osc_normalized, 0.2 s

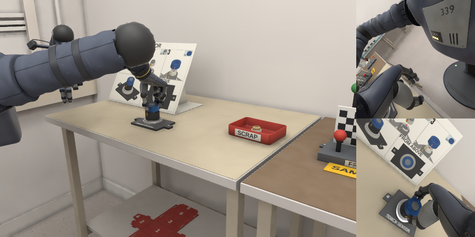R 557 -77 917, -1 0 -100, 94 33 0, 41, tips 14 18 124, 23 75 125, 6 73 125, -10 43 56, -22 41 51. L 295 32 975, 0 -1 -100, 25 97 -1, 39, tips 15 -20 125, 24 -74 126, 6 -74 125, -10 -40 66, -21 -39 60. Base. Camera 30 -1017 1209, 53 79 -30, 82 -57 -3

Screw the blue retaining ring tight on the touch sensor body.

[0.000, 0.004, 0.005, -0.004, 0.002, -0.595, 0.44, -0.005, -0.008, 0.000, 0.002, 0.011, 0.000, 0.002, 0.011, 0.000, 0.000, 0.000, 0.000, 0.000, 0.000, 0.000, 0.000, 0.000, 0.000, 0.000, 0.000, 0.000, 0.19, 0.000, 0.000, 0.000, 0.000, 0.000, 0.000, 0.000, 0.000, 0.000, 0.000, 0.000, 0.000, 0.000, 0.000, 0.000, 0.000, 0.000, 0.000]
